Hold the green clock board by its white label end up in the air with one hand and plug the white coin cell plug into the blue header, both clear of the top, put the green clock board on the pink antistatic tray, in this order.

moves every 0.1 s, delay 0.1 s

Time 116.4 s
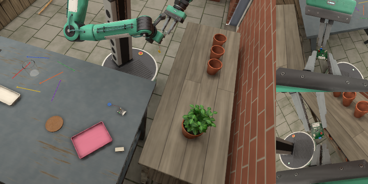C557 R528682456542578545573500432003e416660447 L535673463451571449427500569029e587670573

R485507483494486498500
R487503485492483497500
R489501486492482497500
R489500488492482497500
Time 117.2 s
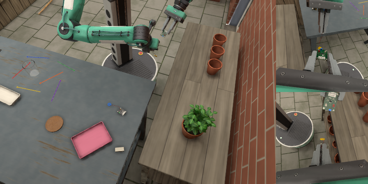C557 R518686443528584547594485470003e413653440 L535673463451571449427500569029e587670573

R490500487492482497500
R489500487492482497500
R490500487492482497500
R490500486492482497500
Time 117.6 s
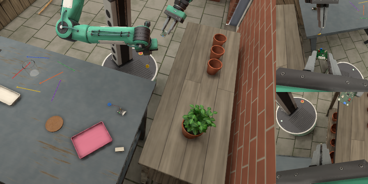C557 R514687437521588543598478497003e413649437 L535673463451571449427500569029e587670573

R490500486492482498500
R490500487492482498500
R490500487493482497500
R490500486492482497500
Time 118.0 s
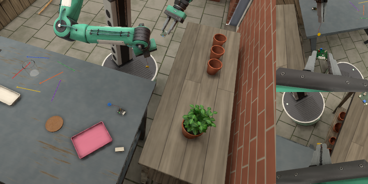C557 R510687431513592538594476525003e413646434 L535673463451571449427500569029e587670573

R490500486492482497500
R490500487492482497500
R490500486492482497500
R490500486492482497500
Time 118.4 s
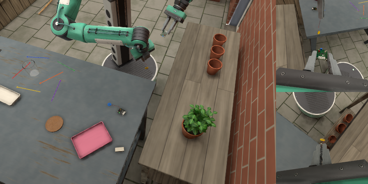C557 R506687425509595531582475551003e411642432 L535673463451571449427500569029e587670573

R491500486492482498500
R491500486492482498500
R491500486492482497500
R491500486492482497500
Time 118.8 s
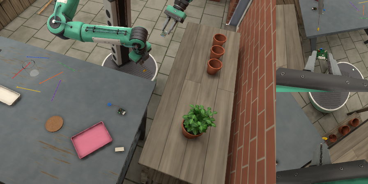C557 R502688418506597522565479574003e409639430 L535673463451571449427500569029e587670573

R491499486493482497500
R491499485492482497500
R491500486492482497500
R491500487492482497500
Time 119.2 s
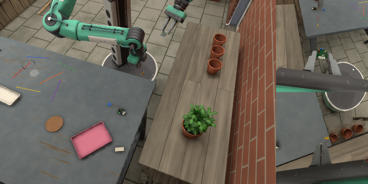C557 R498688412506599513542485590003e405635429 L535673463451571449427500569029e587670573

R491500486492482497500
R491501486492482497500
R491505486492483498500
R492515490494487498500
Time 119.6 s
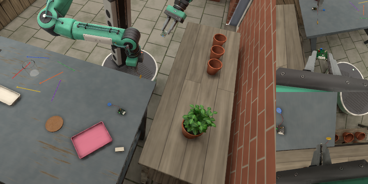C557 R495688405508600504516494598003e401632429 L535673463451571449427500569029e587670573

R492524494496491499500
R492528498
R491528499
R488526501
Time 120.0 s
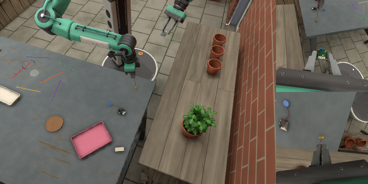C557 R492697402510599500502500600003e398633431 L535673463451571449427500569029e587670573

R485524502
R483522502
R482521502
R483519501
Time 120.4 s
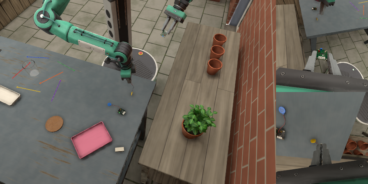C557 R486708402510599500502500600003e395635434 L535673463451571449427500569029e587670573

R484518501
R486516501
R487515502
R488514502
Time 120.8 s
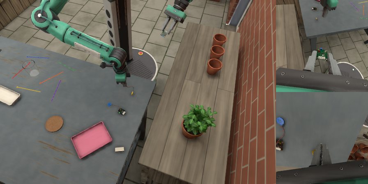C557 R479716402510599500502500600003e391635436 L535673463451571449427500569029e587670573

R489514501
R491512501
R494510501e499499500
R497507501
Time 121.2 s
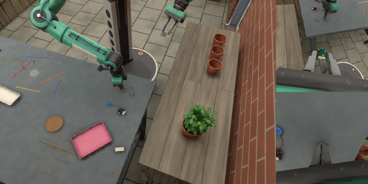C557 R475722402510599500502500600003e389636438 L535673463451571449427500569029e587670573

R498504501
R499502501
hold
hold
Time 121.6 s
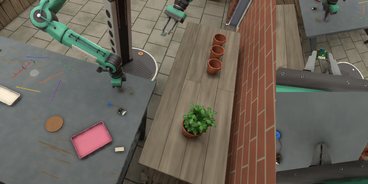C557 R474724402510599500503500600003e389636437 L535673463451571449427500569029e587670573

hold
hold
hold
hold
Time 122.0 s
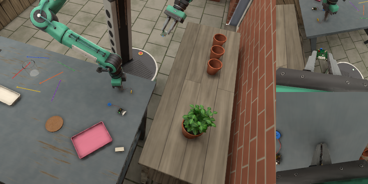C557 R474724402510599500503500600003e389636437 L535673463451571449427500569029e587670573

hold
hold
hold
hold
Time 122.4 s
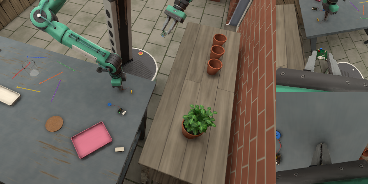C557 R474724402510599500502500600003e389636437 L535673463451571449427500569029e587670573

hold
hold
R500493501
R500485501
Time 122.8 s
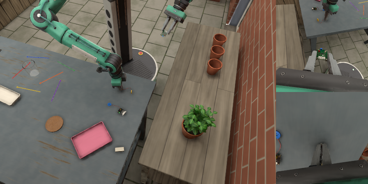C557 R474724402510599500502500600003e389636437 L535673463451571449427500569029e587670573

R500477501
R500473501
R497473501
R493476501
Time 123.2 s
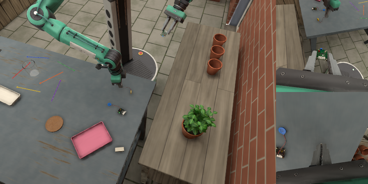C557 R474716402510599500503500600003e387632437 L535673463451571449427500569029e587670573

R486486502
R480496502
R478504502
R479507501
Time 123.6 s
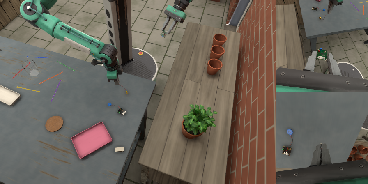C557 R469710403510599500503500600003e381627437 L535673463451571449427500569029e587670573

R481511501
R483514502
R485515502
R485515501
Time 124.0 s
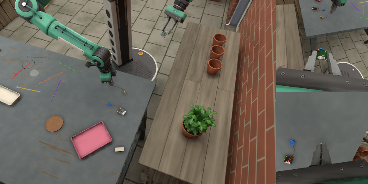C557 R461715403510599500503500600003e377624439 L535673463451571449427500569029e587670573

R487514501
R489512502
R491510502
R493508501
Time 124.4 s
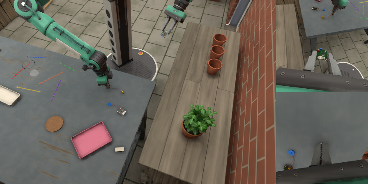C557 R455721403510599500503499600003e376625441 L535673463451571449427500569029e587670573

R495507501
R496505501
hold
hold
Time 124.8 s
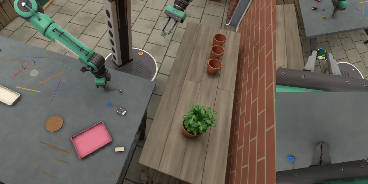C557 R453724403510599500503499600003e375625441 L535673463451571449427500569029e587670573

hold
hold
hold
hold
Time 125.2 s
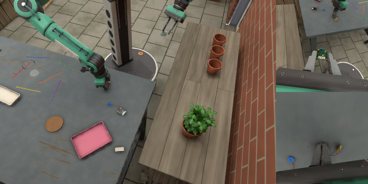C557 R453724403510599500503500600003e375625441 L535673463451571449427500569029e587670573

hold
hold
hold
hold
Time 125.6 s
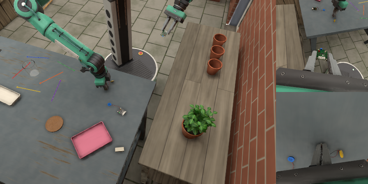C557 R453724403510599500503500600003e375625441 L535673463451571449427500569029e587670573

hold
hold
hold
hold
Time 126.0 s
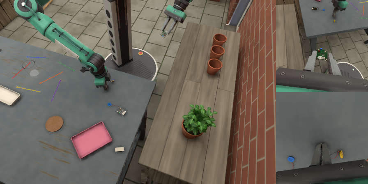C557 R453724403510599500503500600003e375625441 L535673463451571449427500569029e587670573

hold
hold
hold
hold
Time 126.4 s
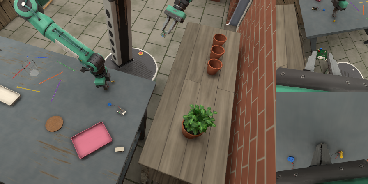C557 R453724403510599500503500600003e375625441 L535673463451571449427500569029e587670573

hold
hold
hold
hold
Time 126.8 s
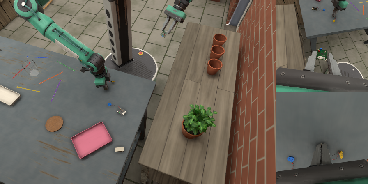C557 R453724403510599500503500600003e375625441 L535673463451571449427500569029e587670573

hold
hold
hold
hold
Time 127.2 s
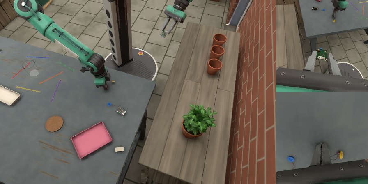C557 R453724403510599500503500600003e375625441 L535673463451571449427500569029e587670573

hold
hold
hold
hold
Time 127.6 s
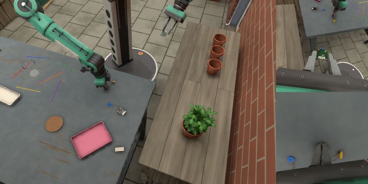C557 R453724403510599500503500600003e375625441 L535673463451571449427500569029e587670573

hold
hold
hold
hold
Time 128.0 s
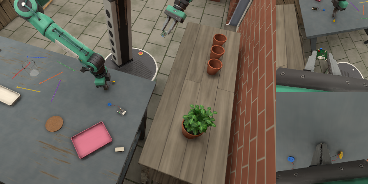C557 R453724403510599500503500600003e375625441 L535673463451571449427500569029e587670573

hold
hold
hold
hold
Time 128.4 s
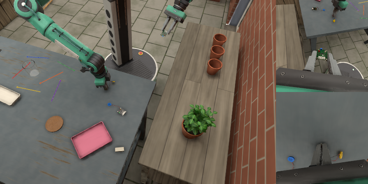C557 R453724403510599500503500600003e375625441 L535673463451571449427500569029e587670573

hold
hold
hold
hold
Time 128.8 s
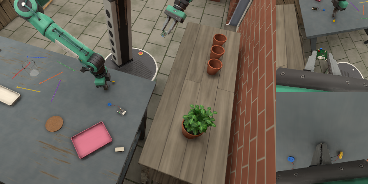C557 R453724403510599500503500600003e375625441 L535673463451571449427500569029e587670573

hold
hold
hold
hold
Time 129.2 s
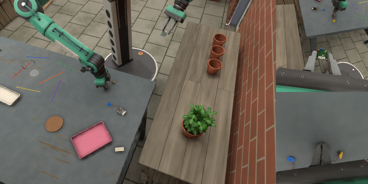C557 R453724403510599500503500600003e375625441 L535673463451571449427500569029e587670573

hold
hold
hold
hold
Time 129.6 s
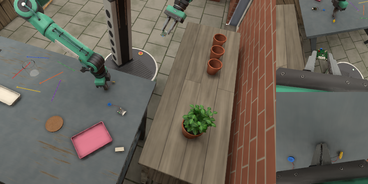C557 R453724403510599500503500600003e375625441 L535673463451571449427500569029e587670573

hold
hold
hold
hold
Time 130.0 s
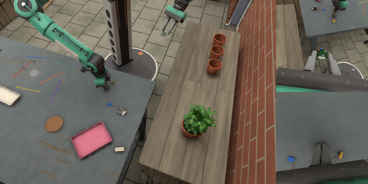C557 R453724403510599500503500600003e375625441 L535673463451571449427500569029e587670573

R498499498499496500500
R496499495499493500500
R494499492500490500500
R492499490500488500500
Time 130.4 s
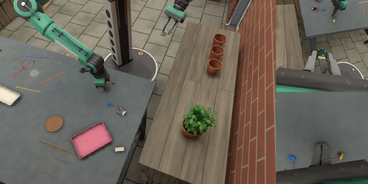C557 R452724402510599500498500600003e375625441 L535673463451571449427500569029e587670573

R491499489500487500500
R491499489500487500500
R491499490500488500500
R491499491499489500500
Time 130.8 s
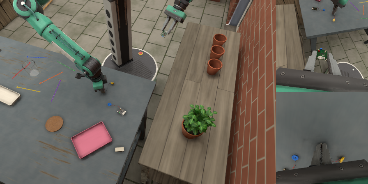C557 R449724397510599503480500598003e375624440 L535673463451571449427500569029e587670573

R490499492499490501500
R490499493500492501500
R490499494500493500500
R490499495500494500500
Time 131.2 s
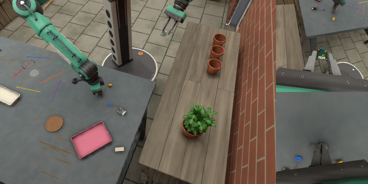C557 R445724393509599504466500594003e375623440 L535673463451571449427500569029e587670573

R490499496500495500500
R490498496499495500500
R490498496499495500500
R490499497500495500500
